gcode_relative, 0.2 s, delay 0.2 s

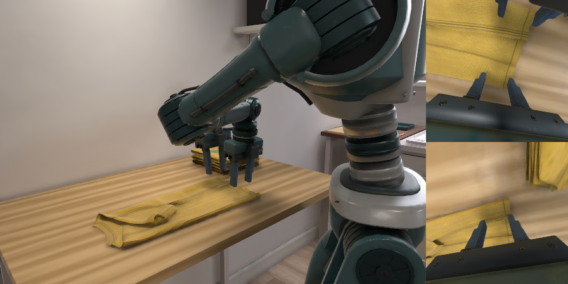R 394 -215 860, -9 5 -99, -48 -88 0, 47. L 292 -149 857, 9 -3 -100, -48 -88 -1, 47. Base. Camera 23 717 1186, 37 -90 -23, -93 -37 -2

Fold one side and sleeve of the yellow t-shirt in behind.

T1 G91 G1 X0.2 Y-0.9 Z-4.5
T2 G91 G1 X-0.7 Y-0.4 Z-5.0
